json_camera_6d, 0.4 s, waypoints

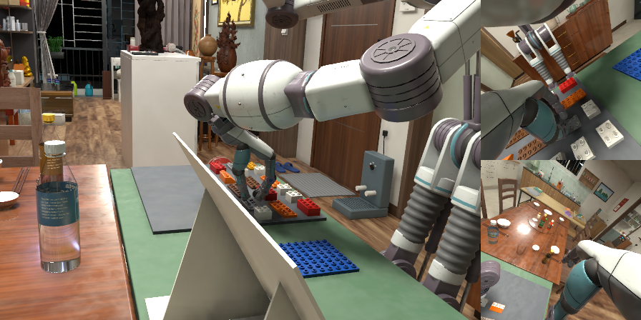R -88 -434 1210, -5 97 25, -98 0 -19, 119, tips 21 -14 152, 30 130 154, 6 130 155. L 28 78 1132, -6 97 25, -96 1 -29, 11, tips 21 -42 154, 34 -74 154, 9 -74 155. Camera 398, 5 -97 -25
{"right": {"position": [-0.088, -0.434, 1.210], "rotation": [0.182, 0.257, -0.949, -0.982, 0.002, -0.187], "gripper": 0.119, "thumb": [0.021, -0.014, 0.152], "index": [0.030, 0.130, 0.154], "middle": [0.006, 0.130, 0.155]}, "left": {"position": [0.028, 0.078, 1.132], "rotation": [0.285, 0.253, -0.924, -0.956, 0.013, -0.292], "gripper": 0.011, "thumb": [0.021, -0.042, 0.154], "index": [0.034, -0.074, 0.154], "middle": [0.009, -0.074, 0.155]}}

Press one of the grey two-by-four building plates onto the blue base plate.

{"right": {"position": [-0.088, -0.434, 1.210], "rotation": [0.182, 0.257, -0.949, -0.982, 0.002, -0.188], "gripper": 0.119, "thumb": [0.021, -0.014, 0.152], "index": [0.030, 0.130, 0.154], "middle": [0.006, 0.130, 0.155]}, "left": {"position": [0.028, 0.085, 1.135], "rotation": [0.285, 0.254, -0.924, -0.956, 0.012, -0.292], "gripper": 0.012, "thumb": [0.021, -0.042, 0.154], "index": [0.034, -0.074, 0.154], "middle": [0.009, -0.075, 0.155]}}
